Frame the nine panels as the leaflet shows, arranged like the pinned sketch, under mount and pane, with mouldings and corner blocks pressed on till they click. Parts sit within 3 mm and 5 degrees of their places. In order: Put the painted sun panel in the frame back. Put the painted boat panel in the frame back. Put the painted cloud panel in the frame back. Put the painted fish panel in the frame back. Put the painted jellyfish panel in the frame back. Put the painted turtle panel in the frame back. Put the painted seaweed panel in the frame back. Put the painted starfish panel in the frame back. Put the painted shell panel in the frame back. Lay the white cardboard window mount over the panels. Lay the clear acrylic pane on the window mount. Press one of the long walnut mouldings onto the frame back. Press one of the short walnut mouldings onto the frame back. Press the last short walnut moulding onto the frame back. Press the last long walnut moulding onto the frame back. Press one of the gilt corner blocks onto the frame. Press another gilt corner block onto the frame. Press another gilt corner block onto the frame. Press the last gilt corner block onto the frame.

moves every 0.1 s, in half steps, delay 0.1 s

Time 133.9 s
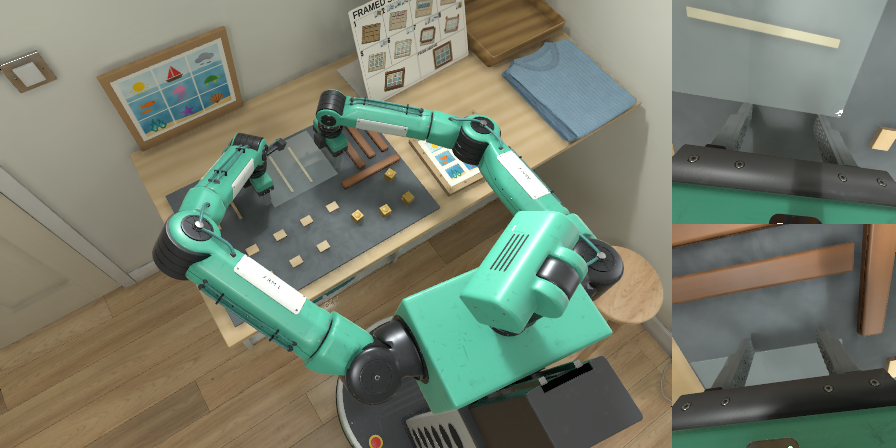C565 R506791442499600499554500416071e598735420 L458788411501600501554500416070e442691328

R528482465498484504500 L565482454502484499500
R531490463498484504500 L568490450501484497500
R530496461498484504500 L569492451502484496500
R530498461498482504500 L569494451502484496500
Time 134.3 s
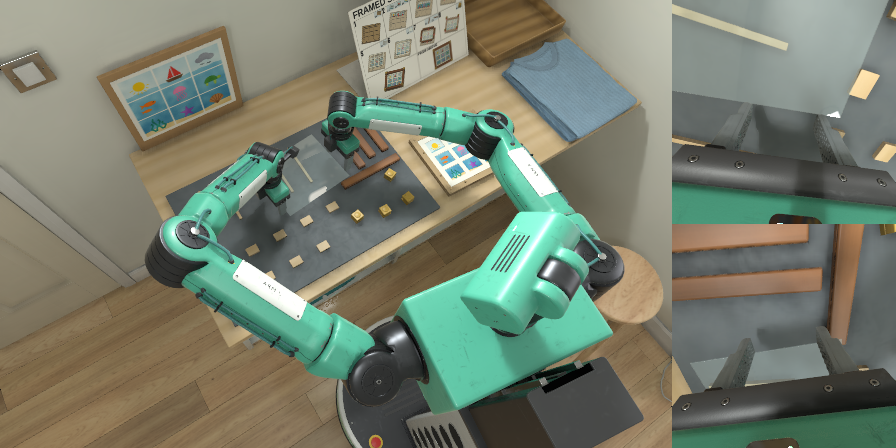C565 R514787436499600499563500422071e606735423 L469785400500600501563501422070e442684323

R528496462498484504500 L569494451501484495500
R525496464498486504500e526502508 L563494457500486496500e501490495
R520498467498488504500 L554494465501488497500e491508494
R512498474497492502500 L540496478502492496500e490514495
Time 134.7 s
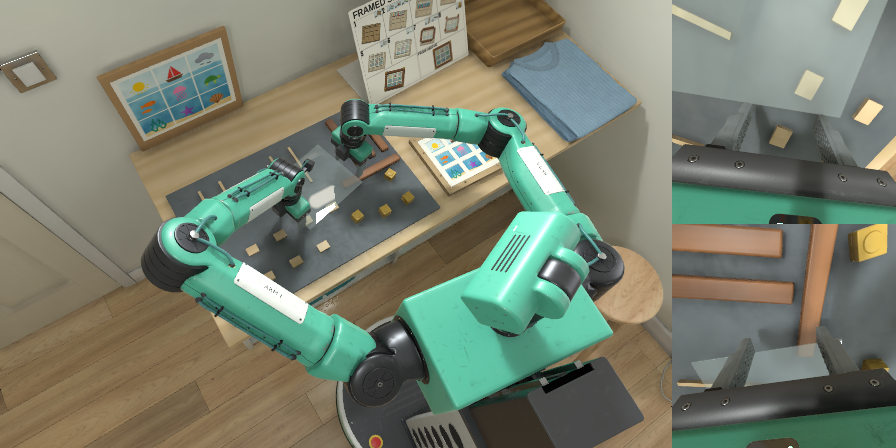C565 R521787430499600499572500431071e614735426 L481785389501600501572500431070e443679319

R505498481497496502500 L528496488502496496500e495508499
R501498486
R497498488498500504500
L509496504
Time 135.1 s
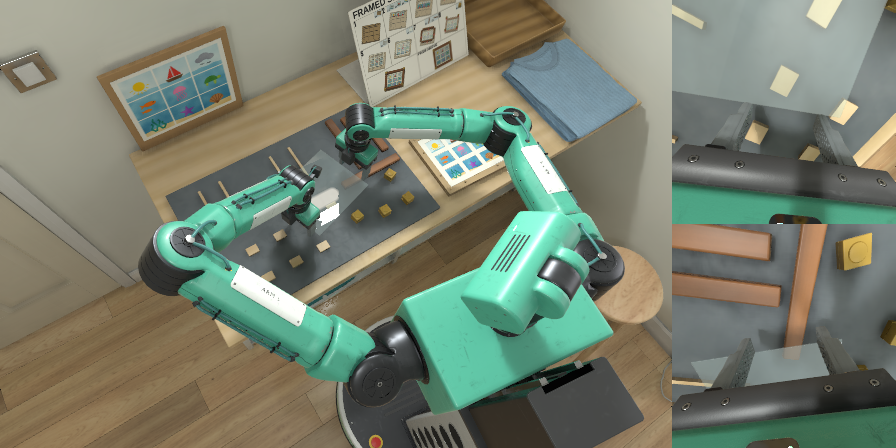C565 R523787428499600499576500435071e617735426 L486785384501600501576500435070e442680318

hold
B500499499
B500493494
B501482486
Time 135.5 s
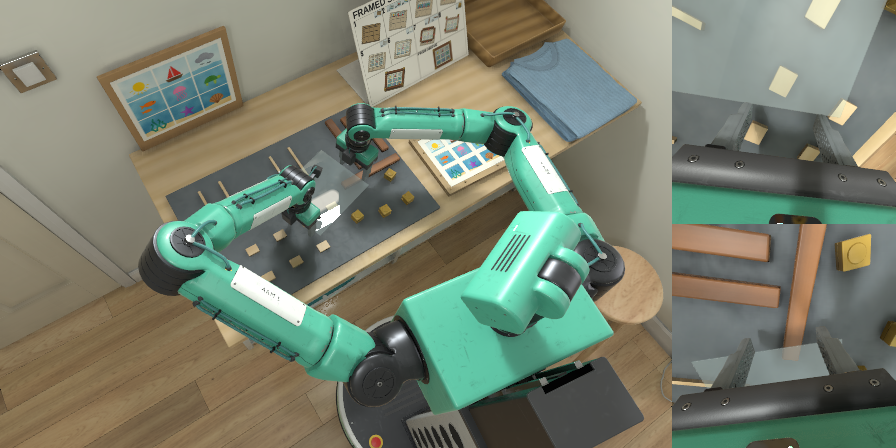C565 R524787428499600499576500435071e617735426 L486785385501600501575500434070e442680318

B501470476
B501459467
B501450460
B501443455
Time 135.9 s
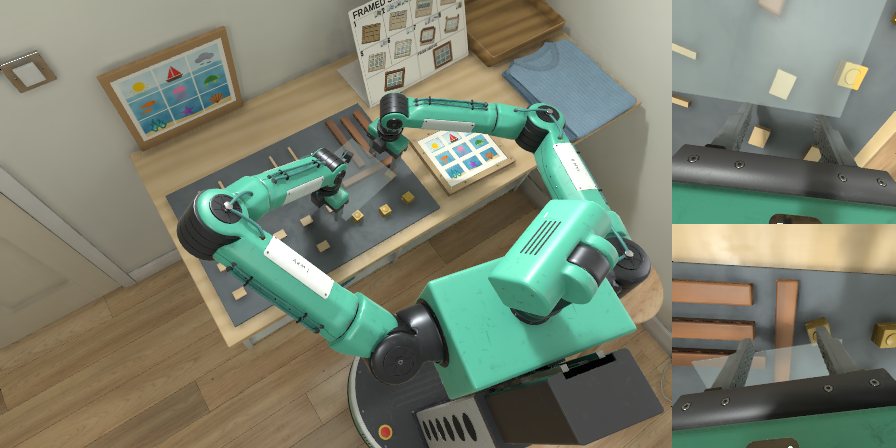C565 R550787439499600499570500428071e639735429 L509785399501600501570500428070e456680334

B500439452
B500439451
B500441452
B500445455
